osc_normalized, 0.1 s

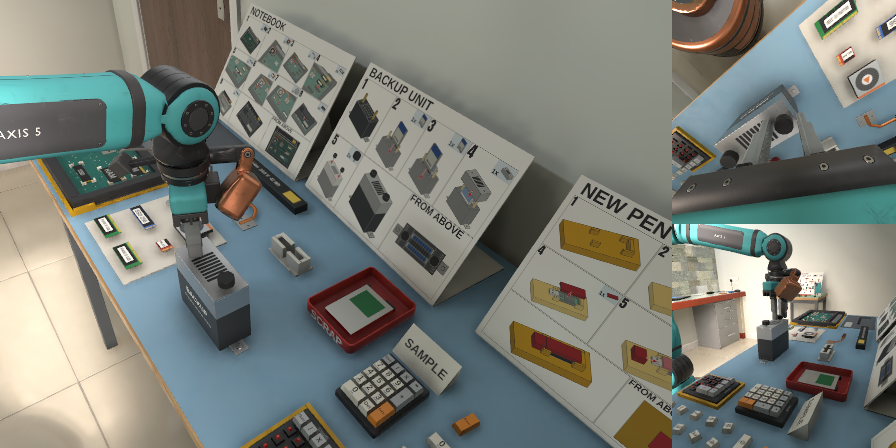R 599 -108 131, -1 0 -100, 69 72 0, 34. Camera 186 -557 651, 70 35 -63, 50 -86 8

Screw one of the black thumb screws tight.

[0.000, 0.000, 0.000, -0.001, 0.006, 0.333, 0.38]
